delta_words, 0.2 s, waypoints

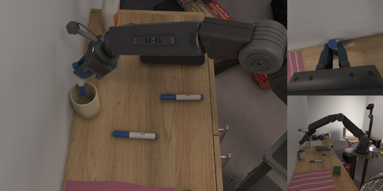R -163 746 502, -69 73 -4, 6 11 99, 15. Camera 931, 0 87 49, 100 0 0

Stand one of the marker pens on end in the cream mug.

R down 30 tipaway 0 close 15
